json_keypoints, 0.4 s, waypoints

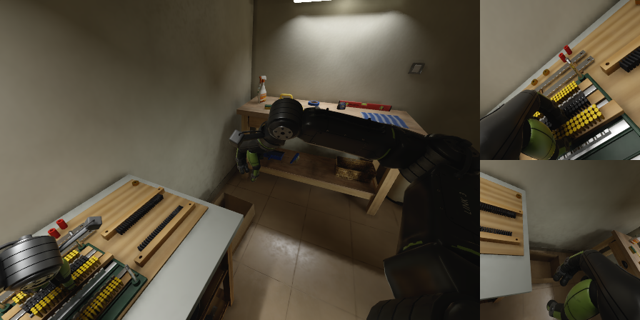R 467 -285 262, -1 0 -100, 100 0 -1, 30, tips 15 24 124, 24 69 125, 6 69 125, -10 40 66, -21 39 59. L 510 220 85, -1 0 -100, -81 -58 1, 16, tips 15 -30 124, 23 -61 126, 6 -62 125, -10 -40 63, -21 -39 57. Base. Camera 101 -45 589, 73 -42 -54, -50 -87 0
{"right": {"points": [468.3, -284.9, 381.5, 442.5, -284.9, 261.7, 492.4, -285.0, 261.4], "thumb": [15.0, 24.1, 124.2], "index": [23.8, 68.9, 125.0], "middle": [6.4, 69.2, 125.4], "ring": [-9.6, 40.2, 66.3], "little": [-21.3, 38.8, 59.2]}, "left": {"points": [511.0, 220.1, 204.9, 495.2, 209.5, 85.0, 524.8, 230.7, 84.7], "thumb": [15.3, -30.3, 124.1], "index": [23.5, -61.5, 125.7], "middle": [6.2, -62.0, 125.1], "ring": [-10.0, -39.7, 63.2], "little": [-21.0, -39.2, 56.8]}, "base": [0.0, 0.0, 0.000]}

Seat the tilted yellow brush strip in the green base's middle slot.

{"right": {"points": [467.7, -284.8, 381.8, 442.0, -284.9, 261.9, 492.0, -285.0, 261.6], "thumb": [15.5, 24.6, 124.1], "index": [23.7, 69.0, 125.0], "middle": [6.4, 69.3, 125.3], "ring": [-9.7, 40.2, 66.5], "little": [-21.1, 38.7, 59.2]}, "left": {"points": [487.4, 217.6, 239.6, 490.7, 215.2, 119.1, 508.1, 228.1, 121.3], "thumb": [16.3, -43.3, 120.1], "index": [22.9, -53.1, 122.5], "middle": [6.0, -56.5, 123.2], "ring": [-9.9, -39.7, 58.5], "little": [-21.0, -39.5, 54.3]}}
